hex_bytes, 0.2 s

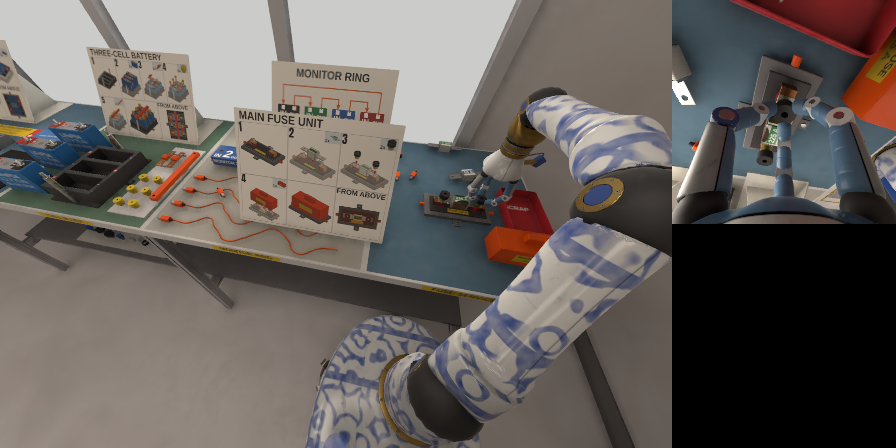R 417 476 463, 1 100 -1, -39 -1 -92, 21, tips 0 -18 146, 17 9 147, -16 10 146. Base. Camera 542, 0 79 61, 100 0 0

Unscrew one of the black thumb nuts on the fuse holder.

7EF7F98008187F88E0F1D80074D84D8DB88E874740881867800800800
